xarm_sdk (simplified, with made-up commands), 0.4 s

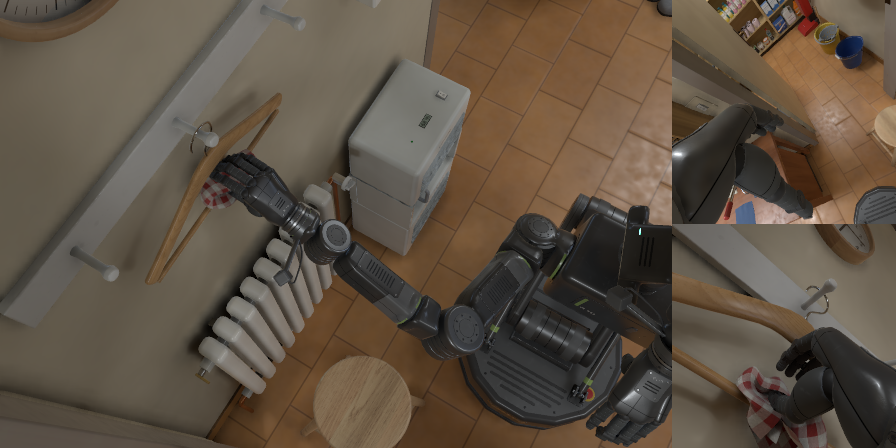R 369 -764 1378, 0 -98 -20, 0 -20 98, 26, tips 15 26 123, 21 68 125, 4 68 125, -13 68 122, -28 70 109. L 360 -27 1393, -9 0 -100, -100 0 9, 96, tips 15 12 123, 21 -106 124, 4 -106 125, -13 -107 122, -28 -104 102. Camera 661 -285 2447, -28 -22 -93, -52 85 -5
right.set_servo_cartesian([368.8, -764.3, 1377.5, 101.4, 0.1, -0.2])
right.set_gripper_position(235)
right.move_thumb(15.3, 26.3, 123.4)
right.move_index(21.0, 67.8, 125.0)
right.move_middle(4.3, 67.6, 125.4)
right.move_ring(-12.8, 67.7, 121.8)
right.move_little(-27.6, 70.1, 109.3)
left.set_servo_cartesian([359.9, -26.8, 1392.6, 174.9, -0.1, -90.0])
left.set_gripper_position(850)
left.move_thumb(15.0, 12.0, 123.1)
left.move_index(21.1, -105.6, 124.2)
left.move_middle(4.0, -106.2, 125.3)
left.move_ring(-12.6, -106.9, 121.5)
left.move_little(-28.2, -104.3, 102.2)

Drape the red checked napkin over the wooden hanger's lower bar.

right.set_servo_cartesian([368.9, -763.9, 1378.0, 102.8, -0.1, -0.3])
right.set_gripper_position(304)
right.move_thumb(15.3, 18.0, 124.9)
right.move_index(21.0, 66.8, 125.0)
right.move_middle(3.9, 67.5, 125.2)
right.move_ring(-12.9, 67.7, 121.8)
right.move_little(-27.8, 69.9, 109.1)
left.set_servo_cartesian([359.8, -26.7, 1392.7, 174.9, -0.1, -90.0])
